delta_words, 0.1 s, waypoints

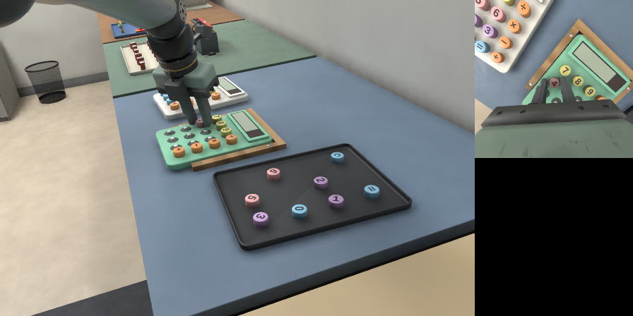R -108 336 740, 12 97 23, 89 0 -45, 26. Camera 369, -5 51 86, 100 10 0

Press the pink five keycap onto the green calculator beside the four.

R up 1
